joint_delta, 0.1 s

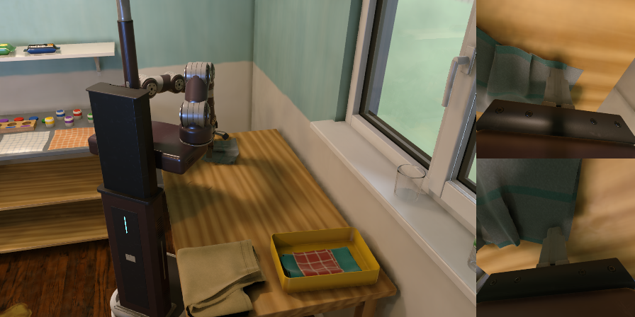R joints -18 38 55 75 26 3 -121, 427 -62 28, 15 8 -99, -90 -39 -17, 0. L joints -19 84 1 50 1 41 -36, 582 5 26, 6 -3 -100, 81 58 3, 0. Torso joints 749. Base. Camera -1283 -915 1074, 81 33 -49, 38 -92 1

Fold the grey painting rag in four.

R500539454520482493517500 L500514498487500501500500 B500500500
